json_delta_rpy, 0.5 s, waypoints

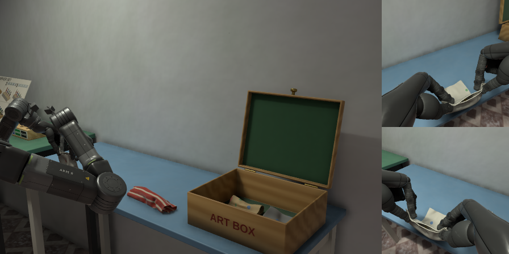R 439 -37 149, -3 44 -90, 100 7 0, 0, tips 14 40 125, 24 50 126, 2 50 126, -10 43 56, -22 42 51. L 440 55 148, -3 -44 -90, -100 7 0, 0, tips 15 -39 126, 26 -48 125, 9 -51 127, -10 -43 56, -22 -42 51. Base. Camera -374 -1277 615, 74 62 -25, 64 -77 -1

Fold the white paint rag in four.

{"right": {"position": {"x": -5.6, "y": -0.2, "z": -0.1}, "rotation": {"roll": 0.0, "pitch": -0.3, "yaw": 0.1}, "thumb": {"thumb_x": 4.2, "thumb_y": 24.9, "thumb_z": -10.9}, "index": {"index_x": -4.0, "index_y": -12.5, "index_z": -5.5}, "middle": {"middle_x": 2.7, "middle_y": -11.7, "middle_z": -6.7}, "ring": {"ring_x": -0.1, "ring_y": -0.3, "ring_z": 0.0}, "little": {"little_x": 0.4, "little_y": 0.0, "little_z": 0.0}}, "left": {"position": {"x": -5.5, "y": 0.1, "z": 0.0}, "rotation": {"roll": 0.1, "pitch": 0.1, "yaw": -0.1}, "thumb": {"thumb_x": 2.2, "thumb_y": -27.3, "thumb_z": -10.9}, "index": {"index_x": -5.5, "index_y": 11.2, "index_z": -4.4}, "middle": {"middle_x": -3.9, "middle_y": 13.5, "middle_z": -7.2}, "ring": {"ring_x": -0.1, "ring_y": -0.2, "ring_z": -0.3}, "little": {"little_x": 0.5, "little_y": 0.2, "little_z": 0.3}}, "base": {"forward": 0.0, "left": 0.7, "turn_left": 0.0}}
